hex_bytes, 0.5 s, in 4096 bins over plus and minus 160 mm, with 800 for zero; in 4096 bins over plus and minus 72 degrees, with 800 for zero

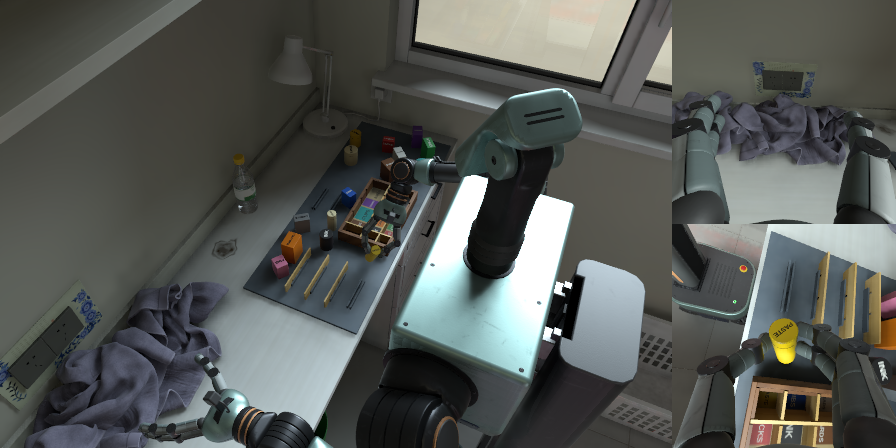R 96 1125 913, -35 79 -51, -93 -27 23, 21, tips 0 -19 145, 12 19 147, -12 19 146. L -296 894 396, -88 19 43, 44 0 90, 126, tips 0 75 145, 12 -74 147, -12 -74 147. Base. Camera 1210, -1 74 67, 100 1 0

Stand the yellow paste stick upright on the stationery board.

7D18DE841790983A7BF288008008008008008008008008007FF801804800800800000800800800800800800800800800800800800
